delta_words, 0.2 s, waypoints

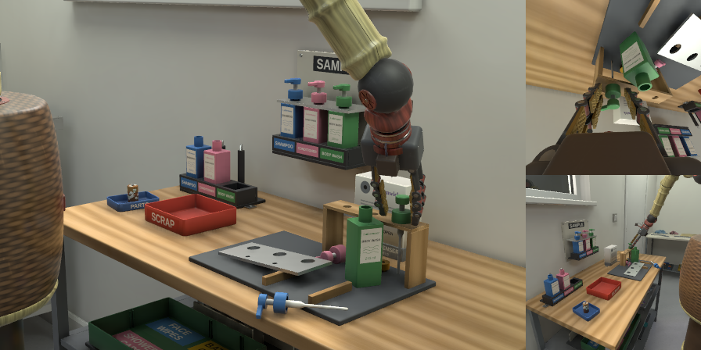R 243 366 1285, 21 83 52, -92 -1 38, 45. Base. Camera 517, 0 23 97, 100 -1 0

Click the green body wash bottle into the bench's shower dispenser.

R left 5 up 19 near 12 ccw 1 B500500500
